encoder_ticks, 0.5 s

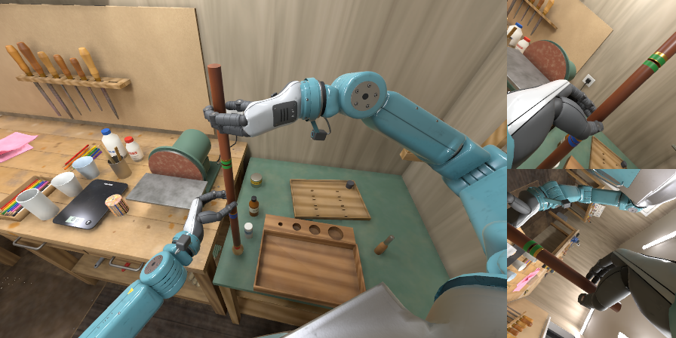R joints 49 60 -34 129 107 -33 -105, 431 -106 579, 83 53 -14, -54 84 2, 32, tips 15 24 124, 21 70 126, 4 70 126. L joints 21 18 -57 98 -32 -15 145, 434 -97 316, 14 -99 -9, -99 -14 0, 18, tips 15 -29 124, 19 -62 125, 4 -62 125. Torso joints 498. Base. Head -22 44. Camera 97 -31 759, 67 -27 -69, -38 -93 0
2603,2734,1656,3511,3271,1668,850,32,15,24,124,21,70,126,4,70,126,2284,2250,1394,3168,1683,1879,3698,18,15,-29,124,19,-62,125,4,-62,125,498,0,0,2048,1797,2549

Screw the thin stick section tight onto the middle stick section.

2903,2665,1540,3451,3159,1412,1303,32,15,24,124,21,71,126,4,70,126,2283,2250,1394,3164,1682,1881,3698,3,17,-67,107,20,-36,113,5,-47,118,497,0,0,2048,1796,2549
